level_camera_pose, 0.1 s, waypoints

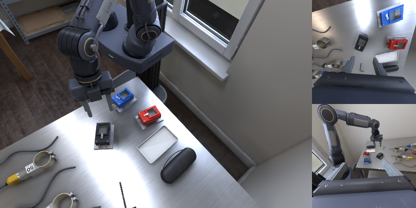R -415 340 665, 79 32 -52, -58 13 -81, 110. L -144 525 311, 8 98 -21, 93 0 38, 55. Camera 712, 5 84 54, 100 -6 0
R396585416579532448442513419110 L464631328508598479593500538055

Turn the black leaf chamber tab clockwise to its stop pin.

done
